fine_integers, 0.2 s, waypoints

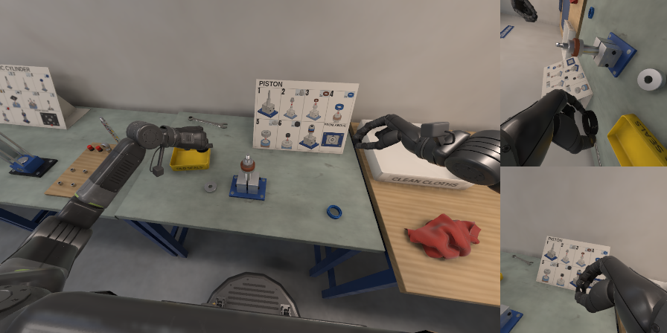R 471 -255 291, 30 53 -80, 95 -10 29, 11, tips 15 33 124, 24 57 125, 6 61 125, -10 43 56, -22 42 51. L 551 238 148, 64 8 -76, -13 99 0, 28, tips 15 -17 124, 16 -76 125, 6 -44 63, -10 -42 56, -22 -41 51. Base. Head 6 50. Camera 75 7 639, 62 6 -78, 10 -100 0
47138,-25535,29096,-20066,-19849,-9129,1053,1525,3329,12445,2385,5683,12528,618,6081,12537,-1049,4295,5588,-2198,4217,5106,55058,23849,14769,-1588,24310,552,2828,1511,-1685,12449,1566,-7599,12536,608,-4427,6295,-968,-4233,5588,-2182,-4113,5086,0,0,0,982,8789

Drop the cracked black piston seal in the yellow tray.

47145,-25535,29088,-20063,-19845,-9134,0,1641,4830,11948,2250,5134,12342,620,5110,12084,-1071,4327,5560,-2121,4124,5095,57044,28195,11356,-2267,24174,936,1297,1617,-3475,12141,1643,-5823,12226,610,-4432,6290,-977,-4250,5574,-2115,-4025,5148,-5,22,3,983,8787
